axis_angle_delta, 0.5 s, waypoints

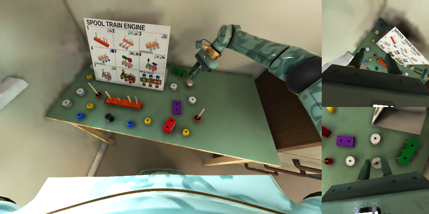R 622 -171 83, -14 49 -86, 97 26 -1, 29. L 634 431 493, 30 5 -95, 27 -96 3, 58. Base. Camera 191 -1 488, 51 -1 -86, -1 -100 0

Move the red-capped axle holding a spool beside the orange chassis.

right position: -1.0 1.5 2.0; rotation: -0.50 0.63 -0.60 0.3; gripper: 0.0
left position: 0.1 0.0 0.0; rotation: 0.18 -0.74 0.64 0.4
base: 0.0 0.0 0.0
